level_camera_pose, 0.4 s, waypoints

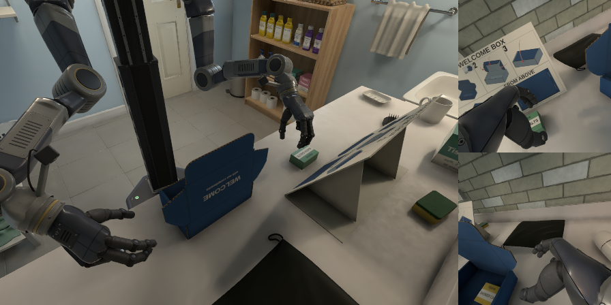R -171 428 253, 57 67 47, 63 0 -77, 75, tips 15 2 125, 24 92 126, 6 92 125, -10 40 66, -22 39 60. L 212 462 601, -7 96 -26, -63 16 76, 58, tips 15 -10 124, 24 -83 126, 6 -83 126, -10 -40 66, -21 -39 59. Base. Camera 559, 2 66 76, 100 -2 0
R457607313557567547563500423075t500500500i500500500m500500500r500500500l500500500 L553615400493596474437516576058t500500500i500500500m500500500r500500500l500500500 B500500500

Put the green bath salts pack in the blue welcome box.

R457607313557567547564500423075l501500500 L566616403495596473437518575058l501500500
